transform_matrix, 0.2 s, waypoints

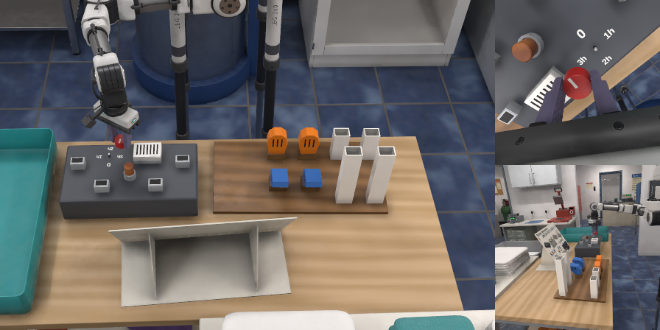R 650 -302 152, 0 0 -100, -56 -83 0, 32. Base. Camera 1937 -79 1541, -65 6 -76, 6 100 3
matrix: 0.825 -0.565 -0.003 0.650 -0.565 -0.825 0.005 -0.302 -0.005 -0.002 -1.000 0.152; gripper: 0.032
base: 0.000 0.000 0.000

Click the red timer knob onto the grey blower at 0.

matrix: 0.888 -0.460 0.003 0.649 -0.460 -0.888 -0.001 -0.331 0.003 -0.001 -1.000 0.145; gripper: 0.022
